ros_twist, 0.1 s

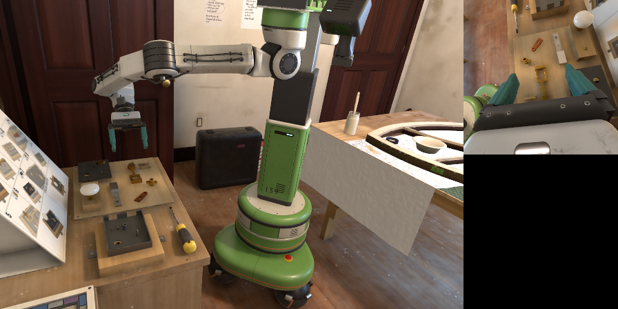R 544 -433 114, 51 50 -69, 70 -71 0, 94. Base. Camera 1368 221 592, -85 -29 -43, -36 93 8

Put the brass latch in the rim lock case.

twist: {linear: {x: 0.000, y: 0.000, z: 0.000}, angular: {x: 0.00, y: 0.00, z: 0.00}}
gripper: {position: 0.094}
cmd_vel: {linear: {x: 0.000, y: 0.000}, angular: {z: 0.00}}
